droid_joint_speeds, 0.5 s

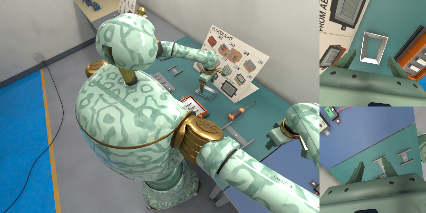R joints 60 99 -63 130 117 -95 3, 307 -428 190, 0 0 -100, -84 54 0, 52. L joints 85 3 -101 64 111 -88 -4, 519 -5 70, 0 -1 -100, -100 4 0, 94. Torso joints 345. Base. Camera -97 -331 855, 34 49 -81, 65 -74 -18

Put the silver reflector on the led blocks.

[0.00, 0.00, 0.00, 0.00, 0.00, 0.00, 0.00, 0.53, -0.10, -0.04, -0.01, -0.12, -0.08, 0.07, -0.08, 0.15, 0.000, 0.000, 0.000, 0.000]
